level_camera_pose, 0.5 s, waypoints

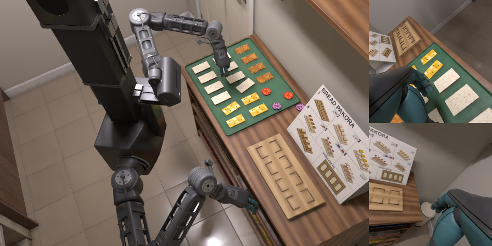R 4 1270 449, 0 100 0, 98 0 -21, 96, tips 15 -12 123, 21 106 124, 4 106 125, -13 107 122. L -31 1462 1227, -6 96 26, -35 -26 90, 63, tips 15 -8 124, 24 -86 125, 6 -86 125, -10 -40 66. Base. Camera 2404, -12 84 53, 99 14 0
R501817362500600500598500479096t500500500i500500500m500500500r500500500 L492866557494596526465474590063t500500500i500500500m500500500r500500500 B500500500

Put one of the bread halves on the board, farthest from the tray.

L481880552501600500458500591064t500501500
